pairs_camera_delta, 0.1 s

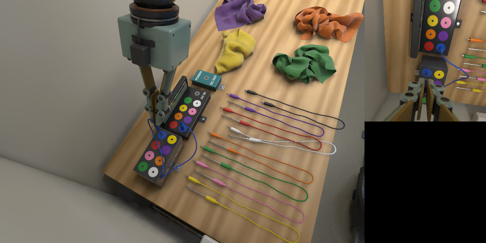R -66 -17 533, -6 74 67, 88 36 -32, 4. Base. Camera 615, -14 -48 -87

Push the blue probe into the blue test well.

position x=+1 y=+4 z=+8 grip=-4 | base forward=+0 left=+0 turn_left=+0.0
